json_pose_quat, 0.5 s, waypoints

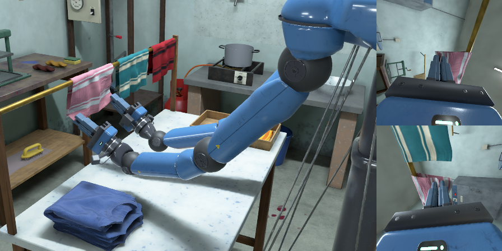R 752 -72 248, 83 -2 55, 55 -1 -83, 7. L 763 118 236, 83 9 55, -55 -6 83, 7. Base. Camera -21 1133 759, 34 -85 -39, -92 -39 5
{"right": {"position": [0.752, -0.072, 0.248], "rotation": [0.615, -0.330, 0.339, -0.631], "gripper": 0.007}, "left": {"position": [0.763, 0.118, 0.236], "rotation": [0.588, 0.314, 0.353, 0.656], "gripper": 0.007}, "base": [0.000, 0.000, 0.000]}

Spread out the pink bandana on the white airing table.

{"right": {"position": [0.754, -0.073, 0.244], "rotation": [0.615, -0.329, 0.339, -0.631], "gripper": 0.000}, "left": {"position": [0.764, 0.118, 0.232], "rotation": [0.587, 0.317, 0.350, 0.658], "gripper": 0.000}}
